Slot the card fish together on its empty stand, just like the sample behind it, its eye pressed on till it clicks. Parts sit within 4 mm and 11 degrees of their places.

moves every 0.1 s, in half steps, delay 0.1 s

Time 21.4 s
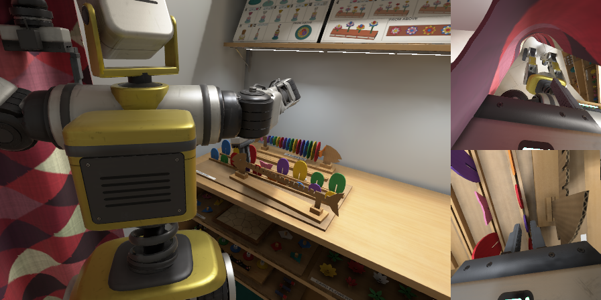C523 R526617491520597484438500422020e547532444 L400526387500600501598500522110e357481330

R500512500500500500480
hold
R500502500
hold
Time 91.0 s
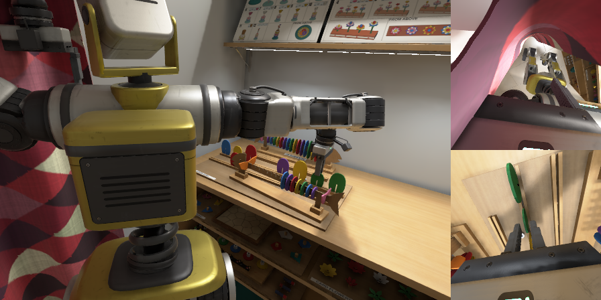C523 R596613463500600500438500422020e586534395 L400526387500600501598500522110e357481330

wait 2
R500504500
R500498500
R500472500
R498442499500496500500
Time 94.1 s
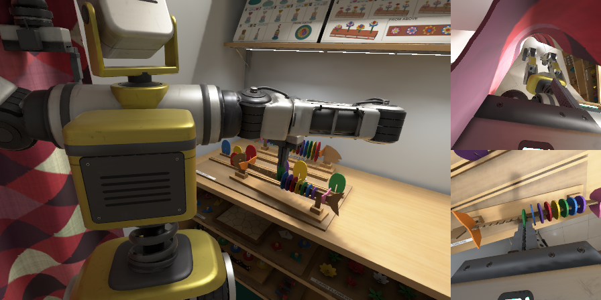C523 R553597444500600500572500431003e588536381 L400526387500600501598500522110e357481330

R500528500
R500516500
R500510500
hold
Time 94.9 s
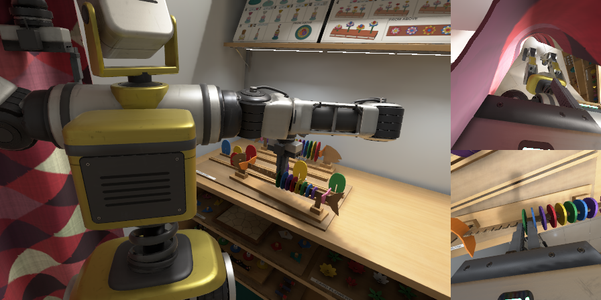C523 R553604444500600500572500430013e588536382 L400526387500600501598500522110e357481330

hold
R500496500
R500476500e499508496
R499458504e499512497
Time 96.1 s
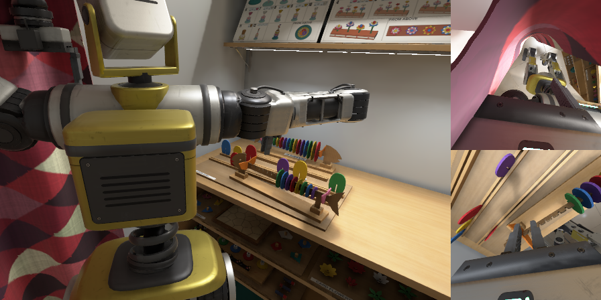C523 R540595474493600505529507405020e582531407 L400526387500600501598500522110e357481330

R452514609501564515500
R452516609501564515500e441496580
R453518611499564515500e430498580
R453518611499564515500
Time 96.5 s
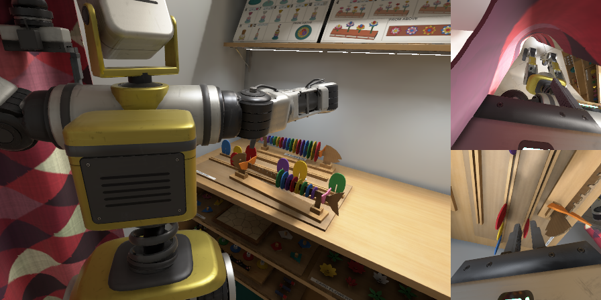C523 R531597494487599510486508401020e570530426 L400526387500600501598500522110e357481330

R454524609499558515500
R458526604498548514500
R467528582499534510500
R478528556500522506500
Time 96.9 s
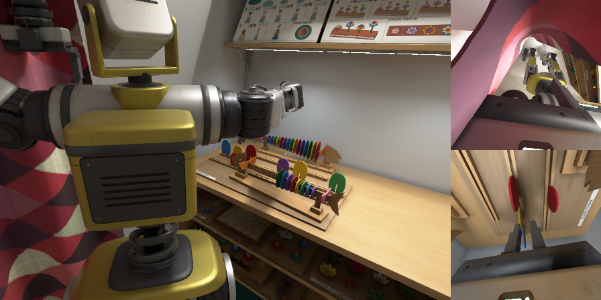C523 R521602518481597514446502416020e551534442 L400526387500600501598500522110e357481330

R491522527
R499516508
R502508501
hold
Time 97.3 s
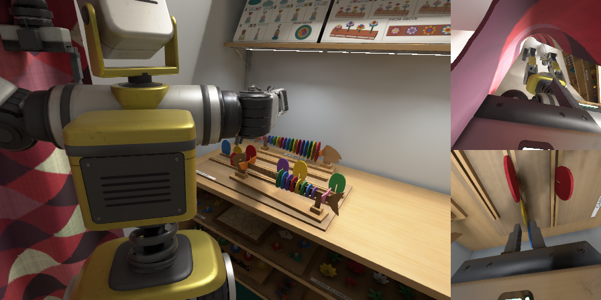C523 R518607525480597516438500422020e540539447 L400526387500600501598500522110e357481330

hold
hold
R502518501
R502534501
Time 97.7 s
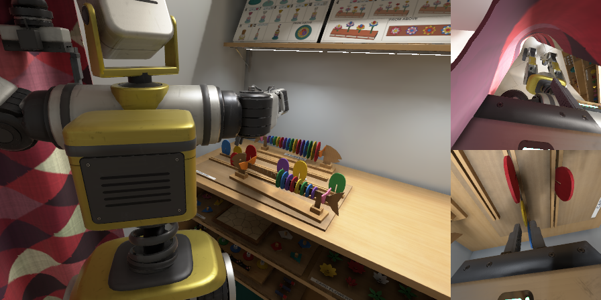C523 R518607525480597516438500422020e541539447 L400526387500600501598500522110e357481330

R500532500
R500520500500500500480
hold
hold
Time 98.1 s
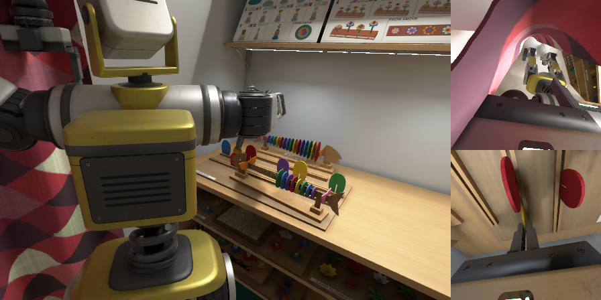C523 R518613525480597516438500422003e539542447 L400526387500600501598500522110e357481330

R500502500
R500498500
R500472500
R501438498
R506412487500494500500
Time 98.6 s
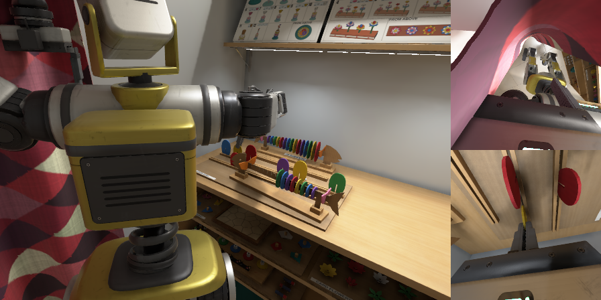C523 R518609525480597516438500421003e540541447 L400526387500600500598500522110e357481330

R511404472499486497500
R524414447497470495500
R532434420497456495500
R543452398497446495500
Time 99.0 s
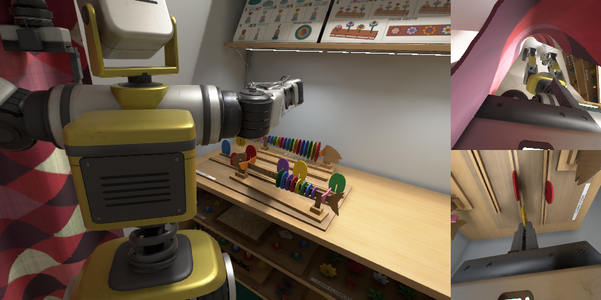C523 R521590517480597512452501413003e550530443 L400526387500600500598500522110e357481330

R548464385497438495500
R550476379495434496500
R548486379495434496500
R550492379496434499500
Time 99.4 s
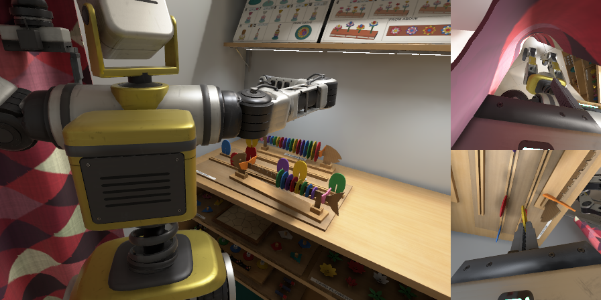C523 R532583492480598502495501400003e569527427 L400526387500600500598500522110e357481330

R550496379495434503500
R550502379494434504500
R548506383496434505500
R545510393496440505500
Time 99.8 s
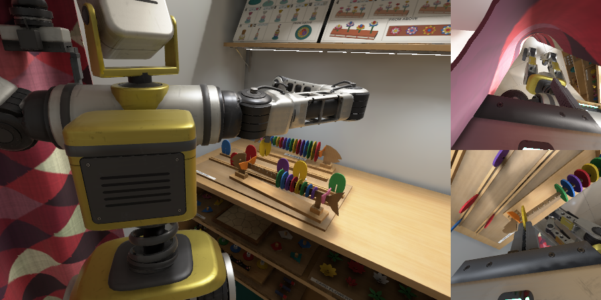C523 R542582466481598491543500410003e582530408 L400526387500600500598500522110e357481330

R538510407496450505500
R527512435496464505500
R517514461497478503500
R508516482497490501500e501508485
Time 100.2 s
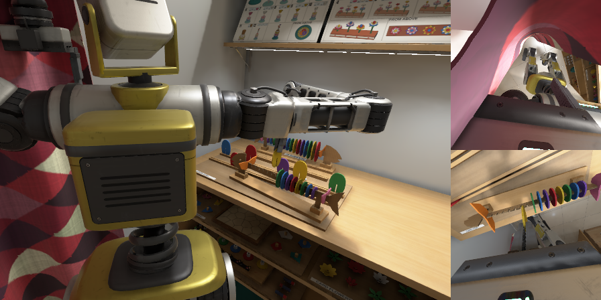C523 R549585449482597483570500428003e587534392 L400526387500600501598500522110e357481330

R502516494e499508496
R500512500
R500508500
R500504500
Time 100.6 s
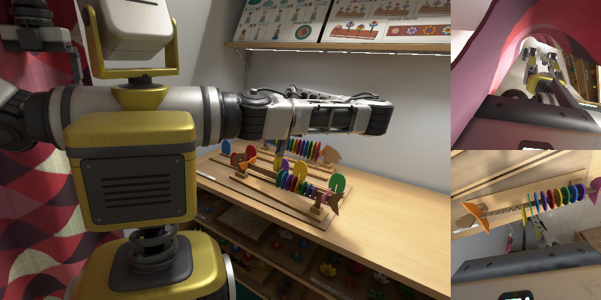C523 R550587447482597482572500430003e587535391 L400526387500600500598500522110e357481330

hold
hold
R499508502
R499516502
R500520500
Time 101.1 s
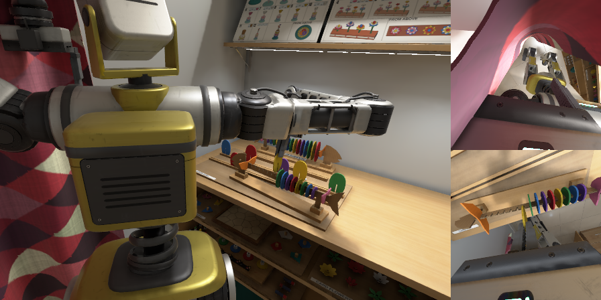C523 R550588447482597482572500430003e587535391 L400526387500600501598500522110e357481330

R500524500
R500528500
R499532502
R500534500
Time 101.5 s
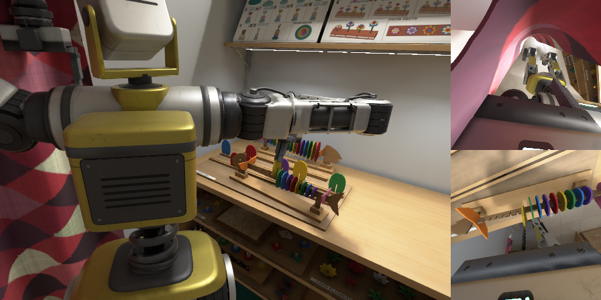C523 R550593447482597481572500430003e587535391 L400526387500600501598500522110e357481330

R500532500
R500526500
R500522500
R500516500
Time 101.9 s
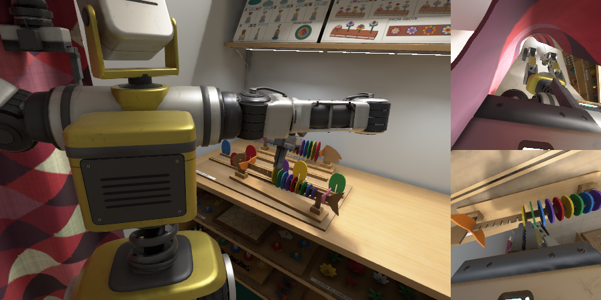C523 R550601447482597481571500430003e587535392 L400526387500600501598500522110e357481330

R500512500
hold
hold
hold
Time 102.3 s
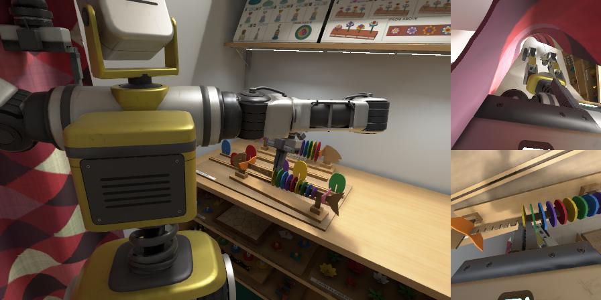C523 R550603448482597482572500430003e587535393 L400526387500600501598500522110e357481330

R500502500500498500510
R500502500500498500506
hold
hold
hold
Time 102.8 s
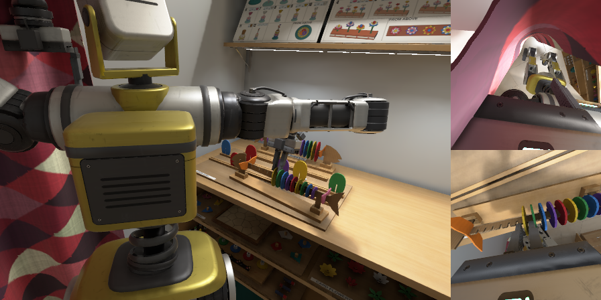C523 R550603448482597481572500431013e587535393 L400526387500600501598500522110e357481330

hold
hold
hold
R500486500
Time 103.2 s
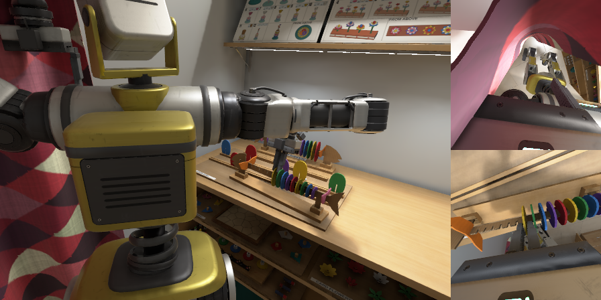C523 R550603448482597481572500431009e587535393 L400526387500600501598500522110e357481330

R500462500
R492454510501508498500
R481464527499518496500
R464480553497536491511
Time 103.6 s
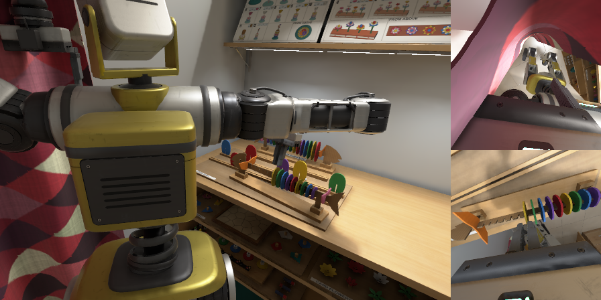C523 R549596449482597483569500428009e587534392 L400526387500600501598500522110e357481330

R447494579497558482500e474484586
R435504597499574479500e460476603 Le497496501
R431512602500582479500e450478604
R433516604502586480500e441484599
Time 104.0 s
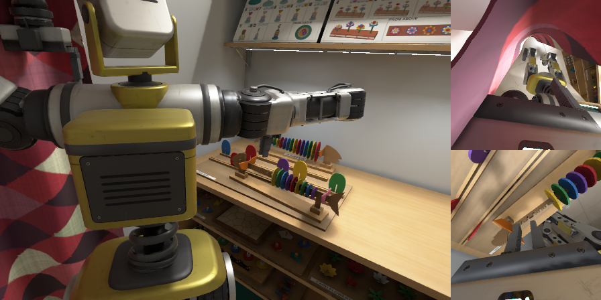C523 R537595467488599488530491405020e581531410 L400526387500600501598500522110e357481330

R433522602504588482500e429486597
R433526602507586483500e420494592
R433528602509582486500e412502585
R440530588508570490500
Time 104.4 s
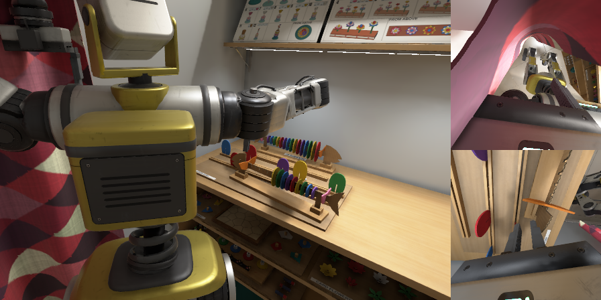C523 R524599486495600495473494404020e566528431 L400526387500600501598500522110e357481330

R456530564506550494500
R475526538505528497500
R493520517
R501512503
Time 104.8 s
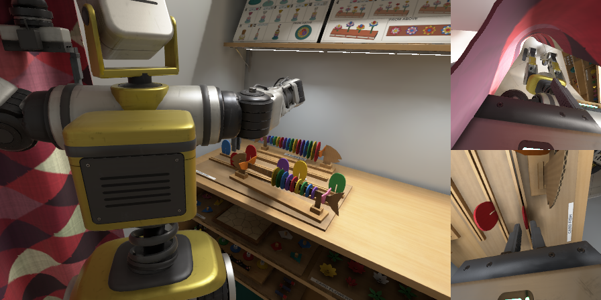C523 R514606501500600500438500422020e551531442 L400526387500600501598500522110e357481330

R503506499500500500500
hold
hold
R501516498
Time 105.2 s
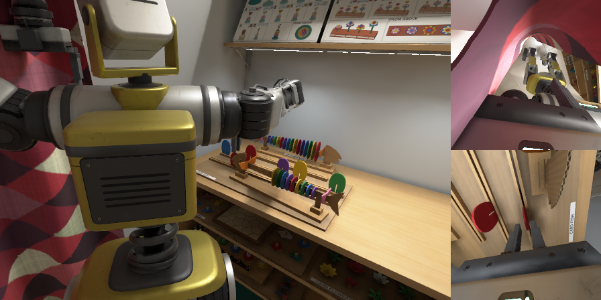C523 R514607501500600500438500422020e550532443 L400526387500600501598500522110e357481330

R501530498
R500528500
R500518500500500500480
R500508500
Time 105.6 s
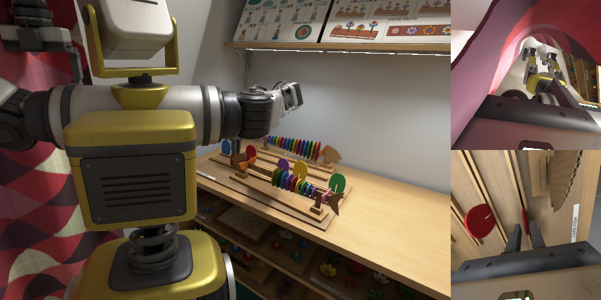C523 R514612501500600500438500422017e550534443 L400526387500600501598500522110e357481330

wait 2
R500498500
R500472500
R503442499500498500500
R511428487500492500500
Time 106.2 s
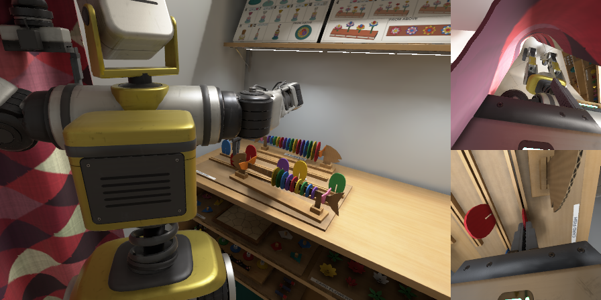C523 R514610501500600500438500422003e550533443 L400526387500600500598500522110e357481330

R521428469500482500500
R534432448500464500500
R546436431500448500500
R551442422498436499500
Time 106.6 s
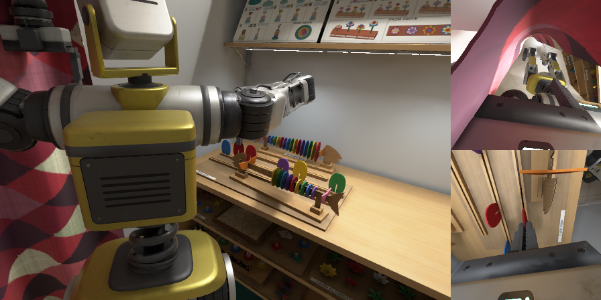C523 R517596497500600501446500416003e559527436 L400526387500600500598500522110e357481330

R552448418498426499500
R552458418498422499500
R551466420498422499500
R551480420498422499500
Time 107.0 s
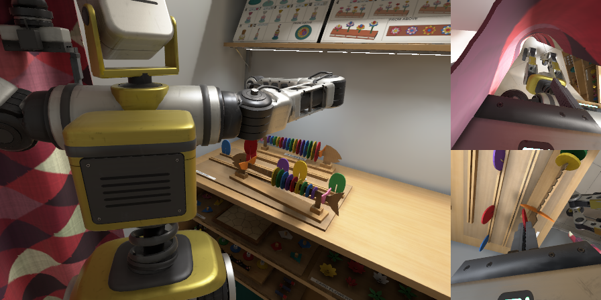C523 R529583477500600501501501400003e574526421 L400526387500600500598500522110e357481330

R551494420498422499500
R551506420498430499500
R547512425500440500500
R538518441500456500500
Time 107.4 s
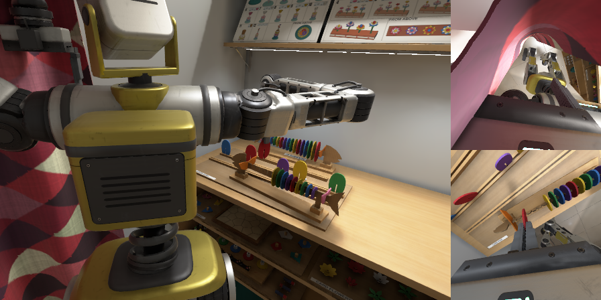C523 R541581460500600500554500416003e584531402 L400526387500600500598500522110e357481330

R526520460498474499500
R512520481498488499500
R504518495
R500512500
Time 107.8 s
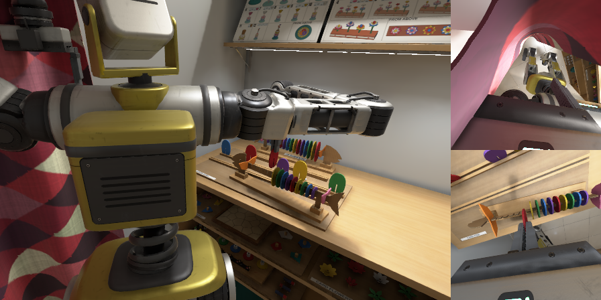C523 R547585451500600500572500431003e587535391 L400526387500600501598500522110e357481330

R500508500
hold
hold
hold
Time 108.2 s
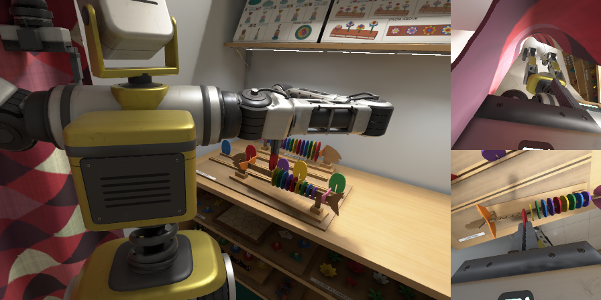C523 R547587450500600500572500431003e587535391 L400526387500600501598500522110e357481330

R499506502
R499514504
R499522502
R500524500
R500528500
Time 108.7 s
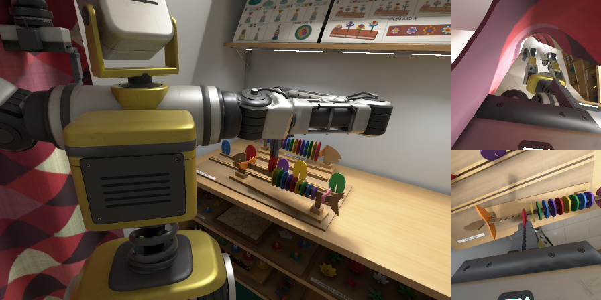C523 R547590451500600500572500430003e587535391 L400526387500600501598500522110e357481330

R500534500
R500536500
R500534500
R500528500
